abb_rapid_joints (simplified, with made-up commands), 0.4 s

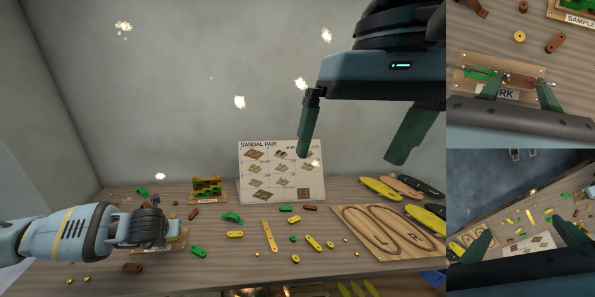R joints 148 28 -78 91 -57 115 -107, 412 -129 451, 0 0 -100, 0 100 0, 110. L joints 97 55 -90 122 -139 80 86, 511 263 53, 52 13 -85, 23 -97 -1, 58. Torso joints 426. Base. Camera 195 15 547, 89 15 -43, 16 -99 0
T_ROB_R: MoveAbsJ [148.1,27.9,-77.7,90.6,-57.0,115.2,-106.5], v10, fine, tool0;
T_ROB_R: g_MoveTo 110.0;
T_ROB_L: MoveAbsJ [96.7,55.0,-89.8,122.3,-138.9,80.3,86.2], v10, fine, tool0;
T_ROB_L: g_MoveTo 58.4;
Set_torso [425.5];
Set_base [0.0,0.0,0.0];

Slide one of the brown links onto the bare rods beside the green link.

T_ROB_R: MoveAbsJ [148.0,27.9,-77.8,90.5,-57.0,115.1,-106.6], v10, fine, tool0;
T_ROB_L: MoveAbsJ [94.2,54.8,-90.9,121.1,-142.2,78.0,87.4], v60, fine, tool0;
T_ROB_L: g_MoveTo 48.9;
Set_base [0.0,-0.2,0.0];
